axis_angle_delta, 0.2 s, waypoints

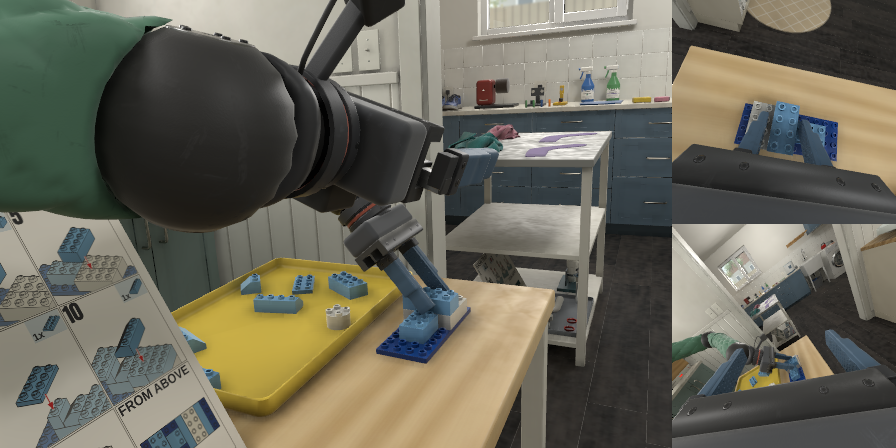R 829 -321 273, 40 91 -12, 85 -41 -33, 110. L 835 -61 43, 60 -23 -77, -36 -93 0, 43. Base. Camera 852 -747 314, -19 95 -24, 98 17 -7

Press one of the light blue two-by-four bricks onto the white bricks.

right position: -0.1 0.0 0.2
left position: 0.0 -0.1 0.1; rotation: 0.39 0.91 -0.16 0.3
base: 0.0 0.0 0.0
